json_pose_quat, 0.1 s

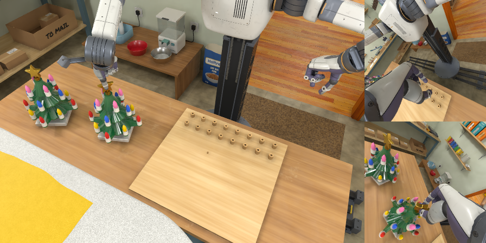R 617 -261 244, -1 -1 -100, -70 -71 1, 1, tips 16 34 124, 16 56 126, 6 45 63, -10 43 56, -22 42 51. L 379 380 303, 0 0 -100, 61 79 0, 10, tips 15 -29 124, 15 -65 125, 6 -43 74, -10 -40 66, -22 -39 60. Base. Camera 1127 301 843, -59 -31 -74, -46 89 0
{"right": {"position": [0.617, -0.261, 0.244], "rotation": [0.005, 0.925, -0.381, -0.003], "gripper": 0.001, "thumb": [0.016, 0.034, 0.124], "index": [0.016, 0.056, 0.126], "middle": [0.006, 0.045, 0.063], "ring": [-0.010, 0.043, 0.056], "little": [-0.022, 0.042, 0.051]}, "left": {"position": [0.379, 0.380, 0.303], "rotation": [0.002, 0.322, 0.947, 0.000], "gripper": 0.010, "thumb": [0.015, -0.029, 0.124], "index": [0.015, -0.065, 0.125], "middle": [0.006, -0.043, 0.074], "ring": [-0.010, -0.040, 0.066], "little": [-0.022, -0.039, 0.060]}, "base": [0.000, 0.000, 0.000]}

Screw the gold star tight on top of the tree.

{"right": {"position": [0.619, -0.260, 0.244], "rotation": [0.003, 0.924, -0.382, -0.002], "gripper": 0.004, "thumb": [0.017, 0.031, 0.124], "index": [0.017, 0.059, 0.126], "ring": [-0.011, 0.042, 0.056]}, "left": {"index": [0.015, -0.064, 0.125], "little": [-0.021, -0.039, 0.059]}}
